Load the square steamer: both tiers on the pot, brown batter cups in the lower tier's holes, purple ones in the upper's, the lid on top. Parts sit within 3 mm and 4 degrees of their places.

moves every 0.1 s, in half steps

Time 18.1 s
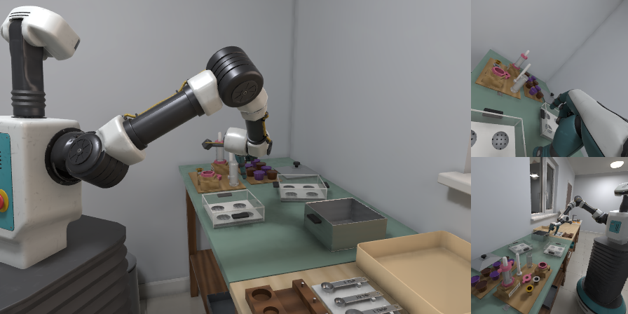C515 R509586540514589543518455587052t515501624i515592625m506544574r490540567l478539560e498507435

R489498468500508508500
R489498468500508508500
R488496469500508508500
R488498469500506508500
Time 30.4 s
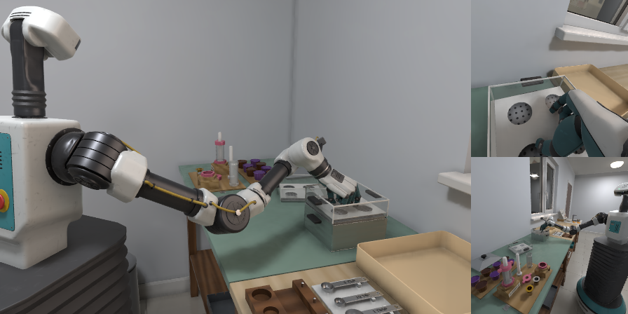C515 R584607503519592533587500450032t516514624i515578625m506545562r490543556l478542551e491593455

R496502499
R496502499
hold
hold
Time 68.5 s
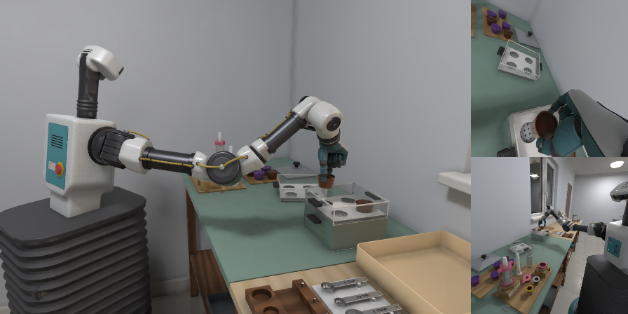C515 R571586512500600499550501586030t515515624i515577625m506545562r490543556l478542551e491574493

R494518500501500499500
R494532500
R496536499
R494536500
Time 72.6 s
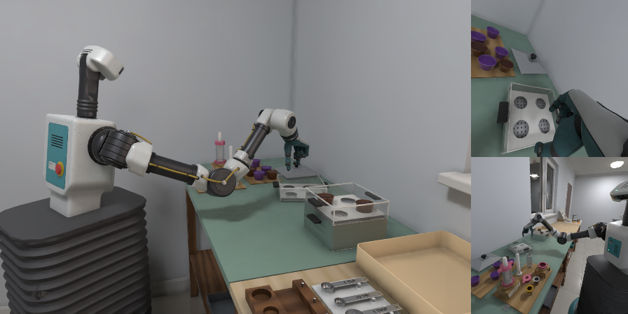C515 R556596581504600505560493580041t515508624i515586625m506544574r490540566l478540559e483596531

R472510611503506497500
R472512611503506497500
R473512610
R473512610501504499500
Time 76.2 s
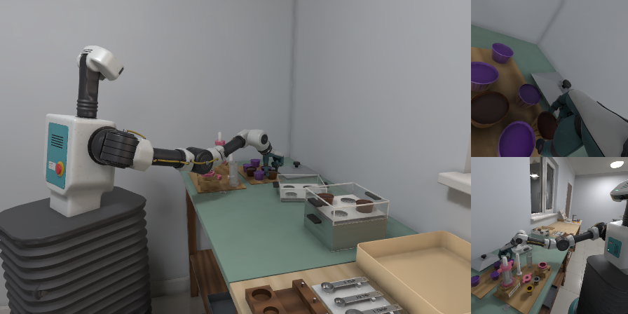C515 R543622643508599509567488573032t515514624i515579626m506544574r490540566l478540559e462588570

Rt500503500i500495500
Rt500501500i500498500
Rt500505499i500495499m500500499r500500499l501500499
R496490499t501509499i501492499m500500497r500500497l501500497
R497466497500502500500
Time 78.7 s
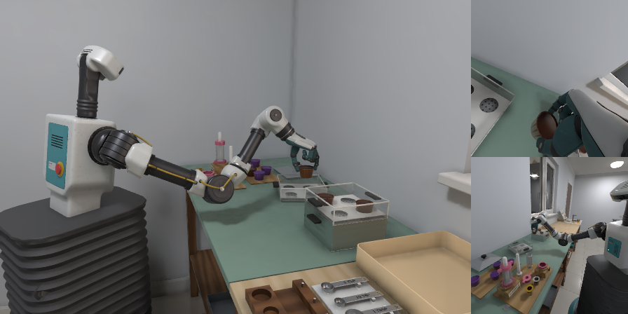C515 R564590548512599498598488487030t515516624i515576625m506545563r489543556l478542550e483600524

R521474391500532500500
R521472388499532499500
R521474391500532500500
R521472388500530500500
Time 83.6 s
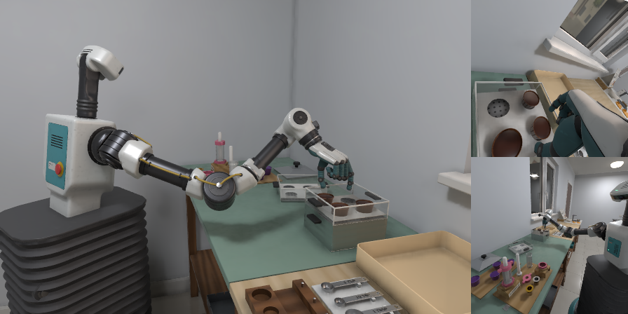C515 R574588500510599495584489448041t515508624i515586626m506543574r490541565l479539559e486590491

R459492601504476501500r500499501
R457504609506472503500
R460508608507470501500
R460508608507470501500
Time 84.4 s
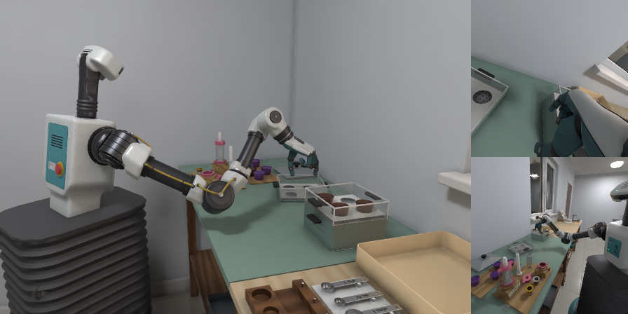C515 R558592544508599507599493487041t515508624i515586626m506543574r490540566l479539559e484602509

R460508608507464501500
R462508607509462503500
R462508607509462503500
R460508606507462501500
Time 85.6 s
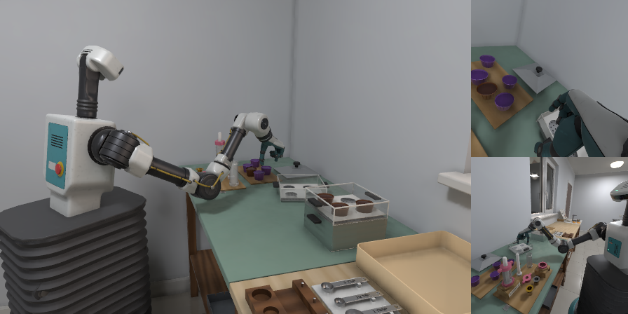C515 R535600610491597521579494561041t515508624i515586626m506543574r490540566l479539559e470606549

R462508607508466500500
R460508608507466501500
R459508607507468501500
R460508608507472501500
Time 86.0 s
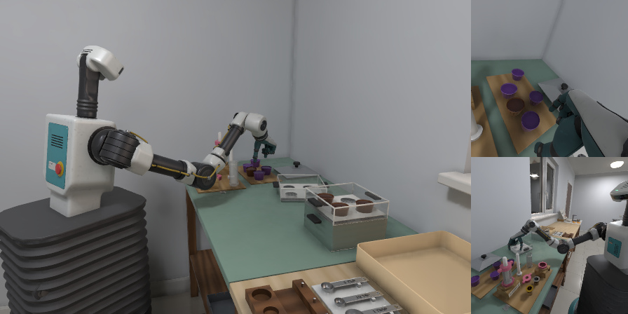C515 R527602632485596523563491577041t515508624i515586626m506543574r490540566l479539559e465600561

R460512606507474501500
R461516604506474500500
R465526589506478500500
R473536566506484500500
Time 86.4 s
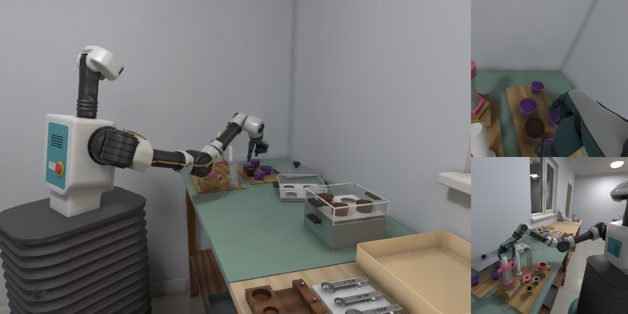C515 R520607652480595523549489586041t515508624i515586626m506543574r490540566l479539559e462591570

R485542539503490500500
R493540519503494500500
R496528504
hold
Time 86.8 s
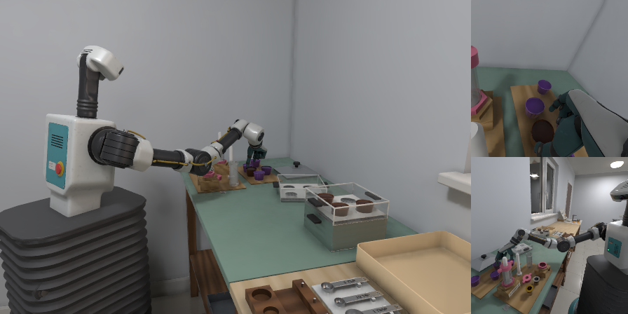C515 R519615656479595524546488588041t515508624i515586626m506543574r490540566l479539559e461590571

R497500497
hold
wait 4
R499496499
hold
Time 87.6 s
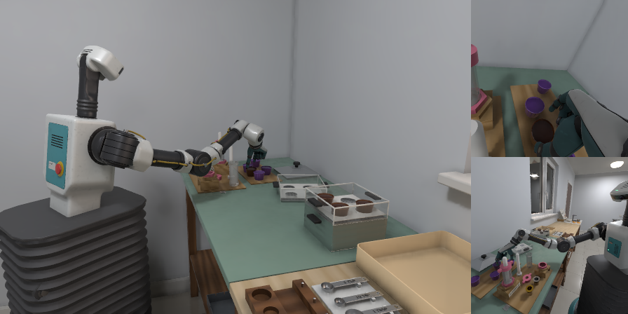C515 R519615655479595524546488588041t515508624i515586626m506543574r490540566l479539559e461590571

R497496497
hold
hold
R497516500
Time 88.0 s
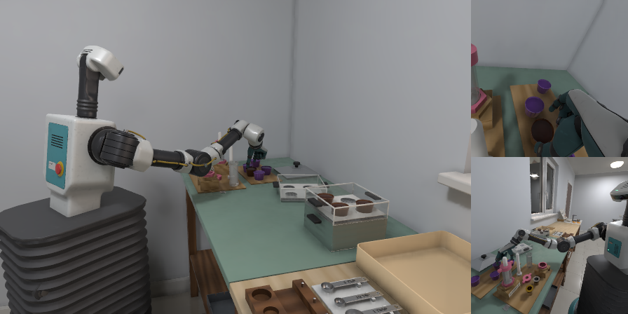C515 R519615655479595524546488588041t515508624i515586626m506543574r490540566l479539559e461590571

R497534500499498499500
R496540499
R496526499
R496512499
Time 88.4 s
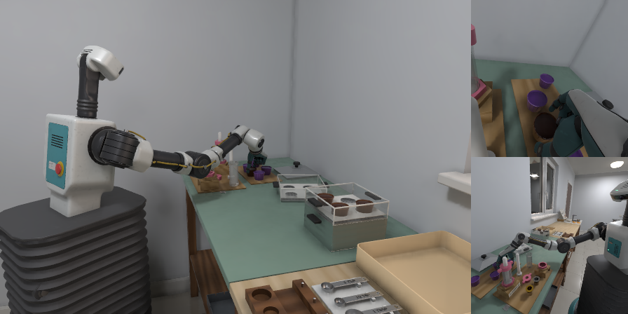C515 R519622655479595523545488588041t515508624i515586626m506543574r490540566l479539559e460592570

R497502500
hold
hold
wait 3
R496494499
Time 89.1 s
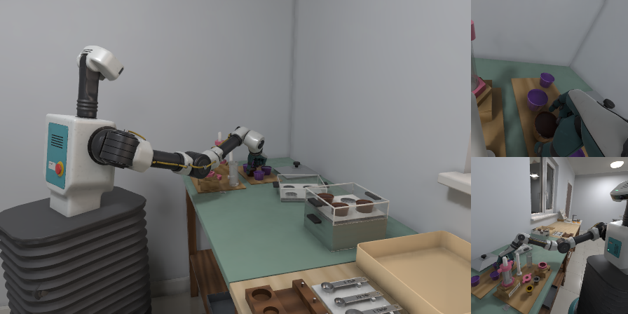C515 R519623655479595523545488588041t515508624i515586626m506543574r490540566l479539559e460592570

hold
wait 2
Rt500505500i500496500
hold
Ri500496500
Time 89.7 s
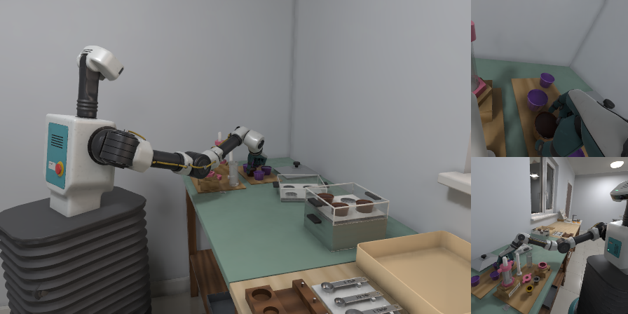C515 R519622655479595523545488588034t515513624i515581626m506543574r490540566l479539559e460592570

Rt500504500i500496500
Ri500495500
Rt500503500i500495500
Rt500499500i500499500
Rt500504500i500496500
Rt500509499i501492499m500500497r500500497l500500498
Rl501500497
R496480499t500510499i501491499m500500497r500500497
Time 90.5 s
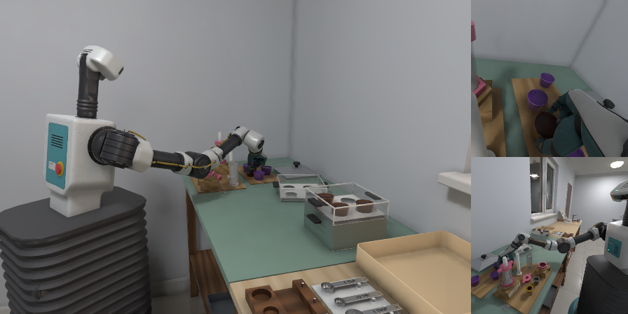C515 R519622655479595523545488588030t515515624i515577626m506544572r490540563l479539557e460592570

R497454497500502500500m500500497r500500497l501501497
R505430483501506499500m500500497r500500497
R519424457501514499500m500500497r500500497l500500498
R532434428500520500500i500491499m500500497r500500497l500500498
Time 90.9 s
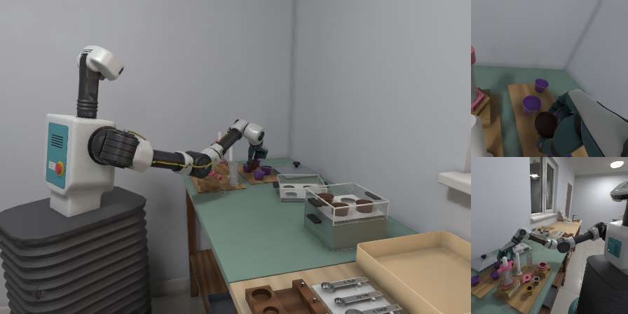C515 R521612652481595525549488586030t515516624i515577626m506544568r490540560l479540554e461593569

R540454411500522500500
R547470401500526500500t501509499m500500497r500501498l500501498
R548476397499528501500
R548476397499530501500
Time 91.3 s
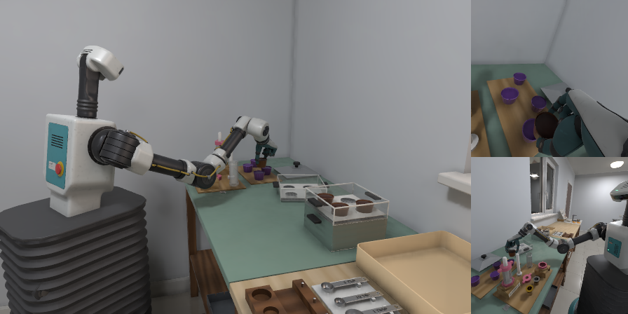C515 R531605633485595528564488576030t515516624i515577626m506544565r490541557l479541552e466600560

R547478398500530500500m500501498r499501499l500501499
R547478398500532500500
R547478398500532500500
R547478398500534500500r500502499
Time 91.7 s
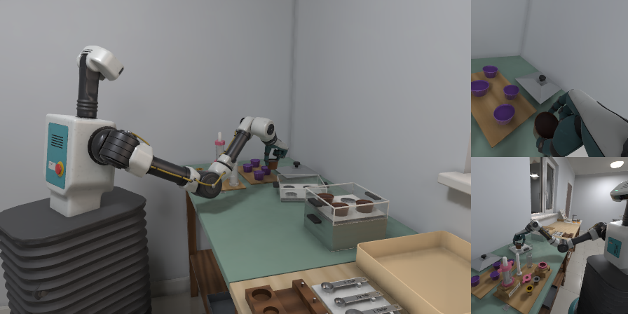C515 R541601612492595531579488560030t515516624i515577626m506545563r490542557l478542551e472605547

R547478398499536499500
R547476398497536500500
R547476401499536501500
R549478400500536500500
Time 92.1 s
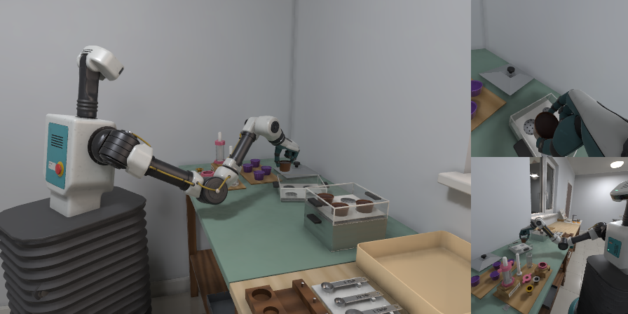C515 R552597592499595531592488538030t515516624i515577626m506545563r490543556l478542551e477606535

R547478398500536500500
R547478398499536499500
R546476400499536499500
R547476398500536500500
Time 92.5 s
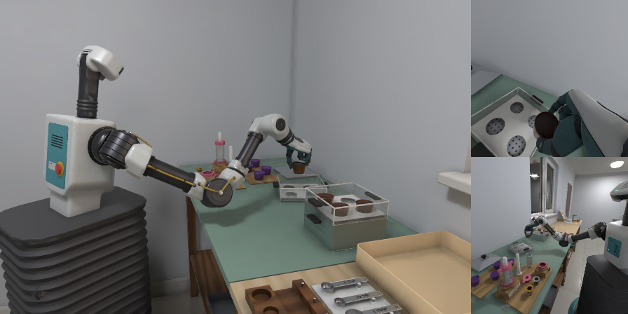C515 R562594572507595530598488514030t515516624i515577626m506545563r490543556l478542551e482603523

R549478400500536500500
R549478400500534500500
R549476400499534499500
R547476398499532499500
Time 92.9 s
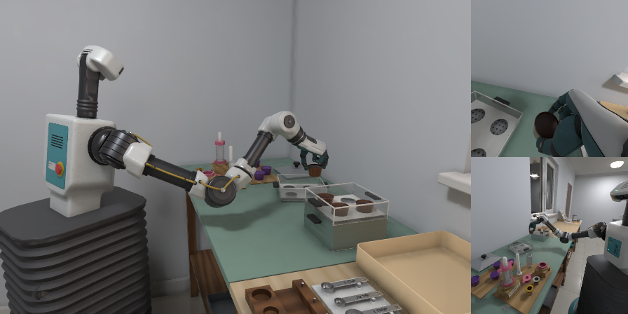C515 R573590551514595528599488490030t515516624i515577626m506545563r490543556l478542551e485598513

R546478400500530500500
R546476400500528500500
R546478403499526499500
R542480413499524499500
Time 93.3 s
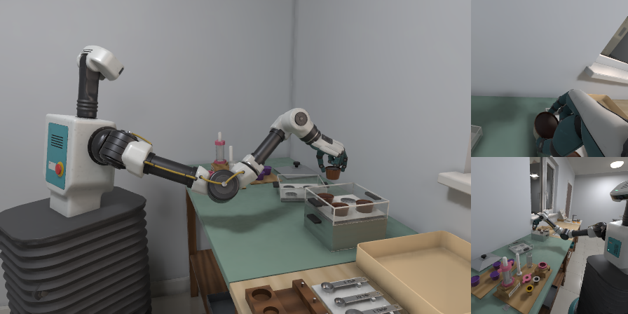C515 R583586531519595524595488471030t515516624i515577626m506545563r490543556l478542551e488591507

R535484423499520499500
R527492440499514499500
R519504457499510499500t499510499
R511508474
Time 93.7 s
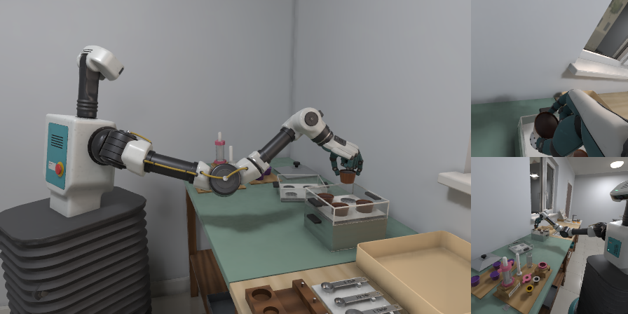C515 R590586518522595522591488461030t515516624i515577626m506545563r490543556l478542551e490586505

hold
R497496497501502499500
R494494500
hold
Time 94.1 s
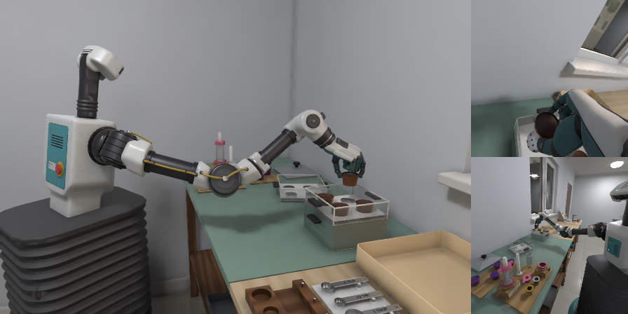C515 R591586516523595522590488459030t514516624i514577626m506545563r490543556l478542551e490587505

R496498499
R497512500
R499526501499500501500
R499534501t502509499
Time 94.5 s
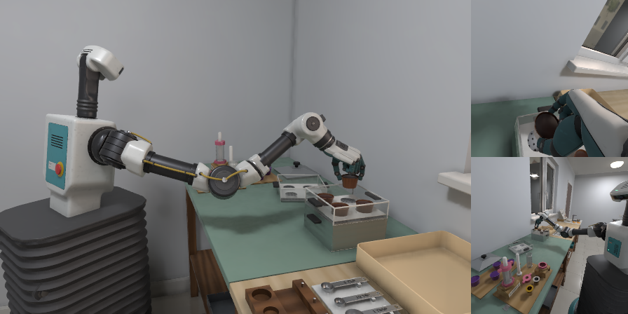C515 R591589517522595522590488459030t514516624i514577626m506545563r490543556l478542551e489588504

R497534500
R496534499
R496532499
R494530500
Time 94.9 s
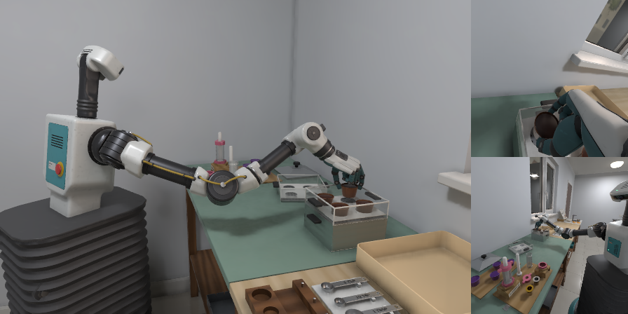C515 R591597517522595521591488459030t515516624i514577626m506545563r490543556l478542551e487592501

R494524500
R494520500
R497514500
R497508500
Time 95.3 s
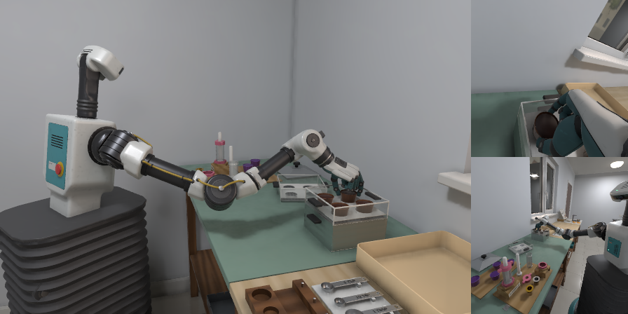C515 R591602517522595521591488459030t515516624i514577626m506545563r490543556l478542551e486594499

R497504500
hold
Rt499509499
hold
hold
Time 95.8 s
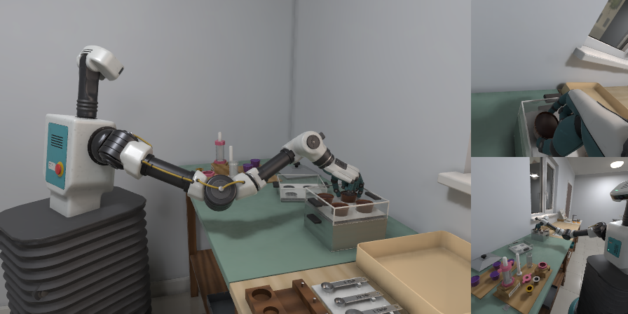C515 R591603517522595521591488459030t515516624i514577626m506545563r490543556l478542551e486595499

hold
Rt500507499i501493499
Rt500502500i500498500
Rt500499500i500501500
Rt500497500i500503500
Rt500495500i500505500
Rt500493500i500507500m500499505r500498503l500500503
Rt500495500i500505500m500498507r500499503l500499503
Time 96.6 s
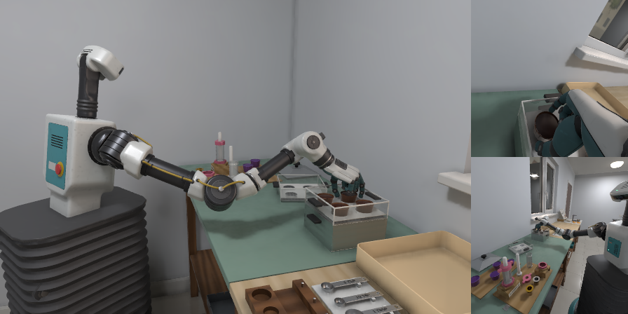C515 R591603517522595521591488459040t515509624i514585626m506544566r490542558l478541553e486595499

Rt500498500m500498507r500498506l501498506
R496490499m500500506r500499504l500499503
R496466499m500501504l500500503
R494440503499498499500m500501503r500500502l500500502
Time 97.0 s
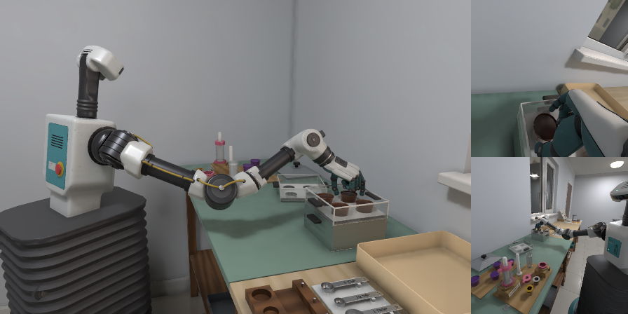C515 R591600517522595521591488459041t515508624i514586626m506543573r490541562l478540557e487594499

R488422524493490499500r500500502
R480428550487482499500r500500502
R474454577482474499500r500500502l501500501
R471486591477470501500
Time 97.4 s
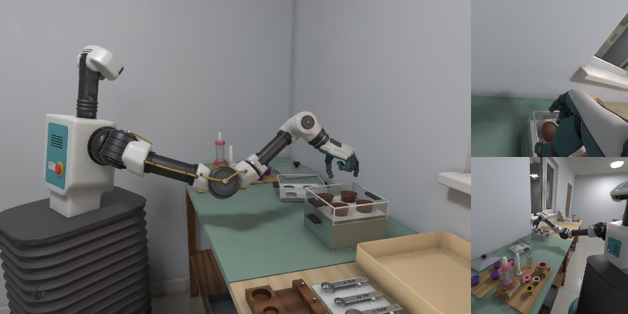C515 R588589528520597515595484473041t515508624i514586626m506543574r490541565l479540559e489590509

R470506593477468501500
R470510590476468499500r500499501l500499501
R469512584476468499500
R472512581476468499500
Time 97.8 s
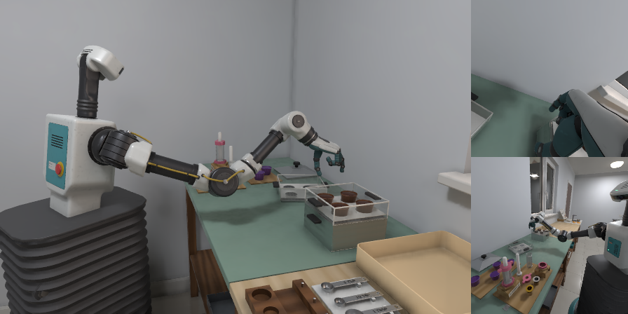C515 R582592545518598502598482498041t515508624i514586626m506543574r490540566l479539560e487593521

R472512578477468501500
R474512577477468501500
R474512577476466499500
R472512578476466499500
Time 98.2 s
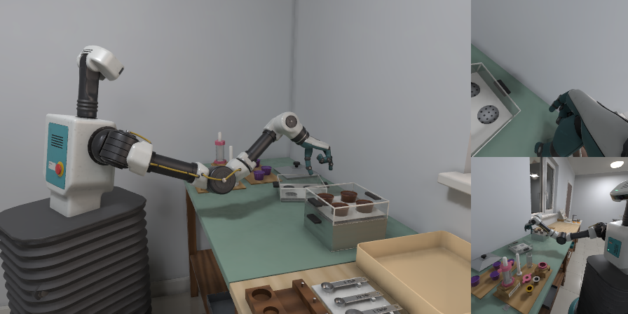C515 R578595561519598490596484524041t515508624i514586626m506543574r490540566l479539560e484595532

R472512578476468499500
R471512580477468501500
R471512583476468499500
R469514584476468499500
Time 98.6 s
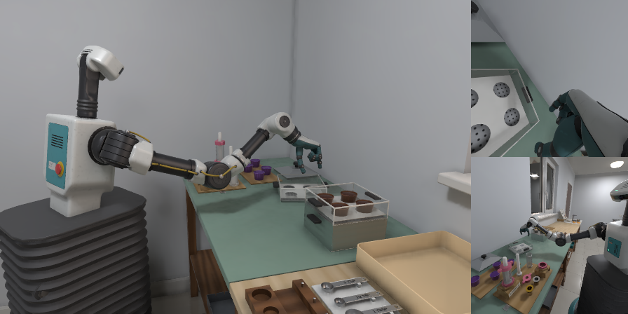C515 R572598576523595478588490547041t515508624i514586626m506543574r490540566l479539560e480594544

R468520588476468499500
R468526588479468499500
R472538573482474499500
R479546551486480500500
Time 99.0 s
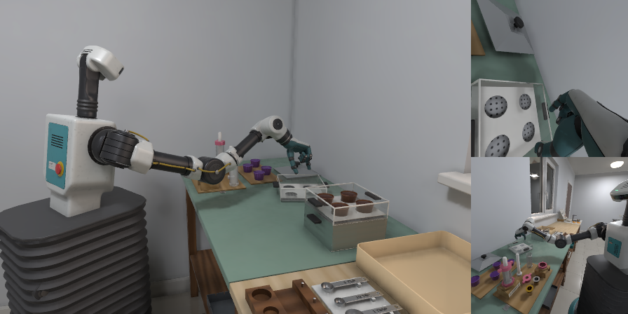C515 R567605592528591469577498564041t515508624i514586626m506543574r490540566l479539560e474593554

R488546527492488500500
R493536510496494499500
R496520502
R497506500500498500500
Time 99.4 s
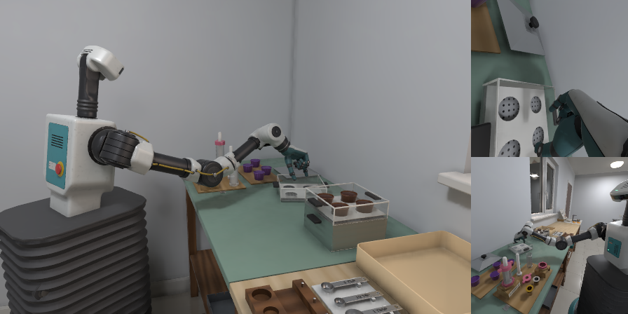C515 R567612595530590468574500567041t515508624i514586626m506543574r490540566l479539560e472596556

hold
hold
hold
R496520499t500493500i501507500
R497544497500502500500
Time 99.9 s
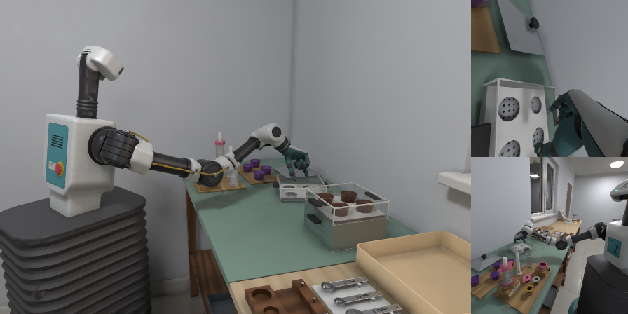C515 R567613595530590468573500568043t515507625i515587626m506543574r490540566l479539560e472596555

R497560497
R499556499i500501500
R497542500
R496530499
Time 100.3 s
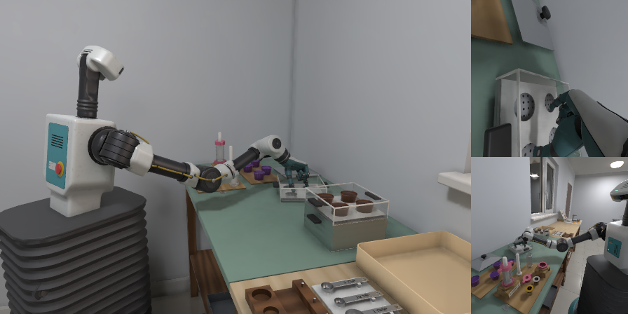C515 R567625594529590468574500567051t515502625i515592626m506543574r490540566l479539560e470601554

R496518499
R496512499
R497502500
hold
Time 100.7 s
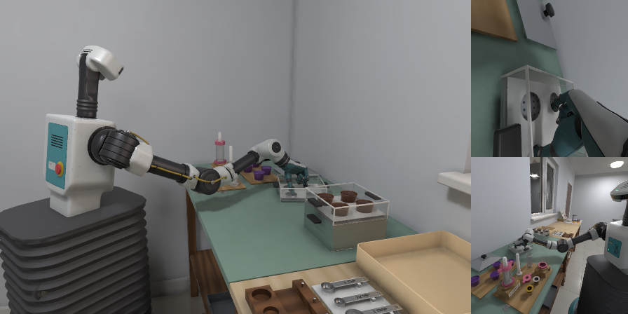C515 R567628594529590468574500567051t514501624i515592626m506543574r490540566l479539560e470602553

hold
R497498500t501505500i500496500
R497496500
hold
Rt501505500i501496500
R497496497t501505500i501496500
Ri501495500
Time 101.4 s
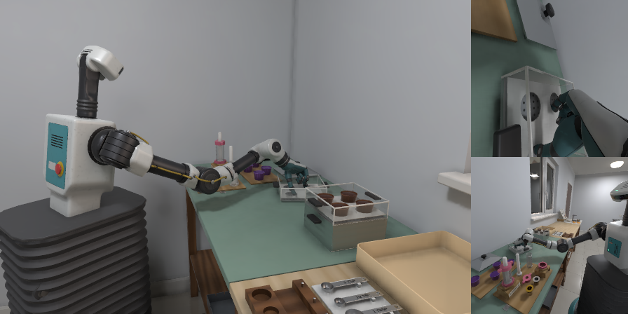C515 R567628595529590468574500567043t515507624i515587625m506543574r490540566l479539560e470602553

Rt500504500i500495500
Rt500504500i500495500
Rt500504500i500495500
Rt500504500i500495500
Rt501499500i500495500
Ri501495500
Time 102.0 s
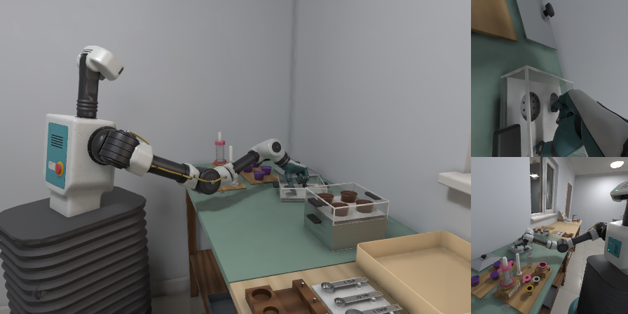C515 R567628594529590468574500567036t514511624i514580625m506543574r490540566l479539560e470602553

Rt501503500i501497500
Rt501511499i501492499m500500498r500501498l500501498
Rt501518498i501487498m500500497r500500497l501500497
Rt501517498i501486498m500500497r500500497l501501497
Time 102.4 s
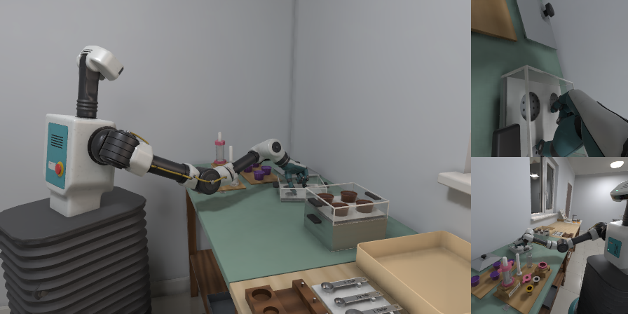C515 R567628594529590468574500567032t514513624i515578625m506543572r490540564l479539558e470602553

Rt501518498i502484498m500500497r500500497l501501497
R497496500m500500497r500500497
Rm500500497r500500497l500500498
R497482500m500500497r500500497l500500498
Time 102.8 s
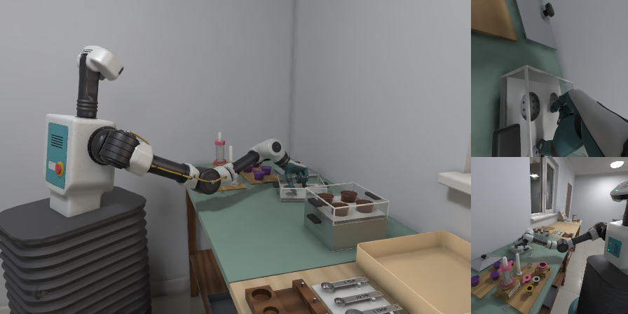C515 R567628594529590468574500567032t514514624i515578625m506544568r490540560l479540555e470602553

R496456499
R500420492500498497500t501516498m500500497r500501497l500501498
R501396479499496499500
R502392460500494500500
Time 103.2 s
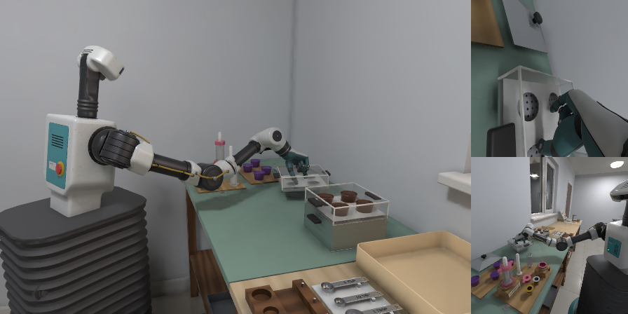C515 R567613592530590468573500569032t515514624i516578625m506544565r490541557l478541552e472599554

R506398442500492500500m500501498r499501499l500501498
R509412423500492500500
R513424411500492500500
R515436401500492500500r500502499
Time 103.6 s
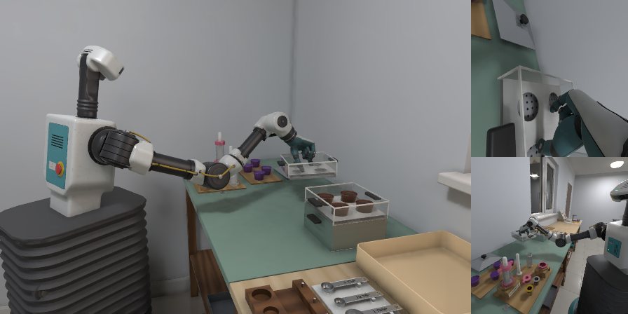C515 R570597576532590470569500573032t515514624i516578625m506545563r490542556l478542551e478595546

R516446396500490500500
R516456394500490500500
R516460394500490500500
R516460391500490500500
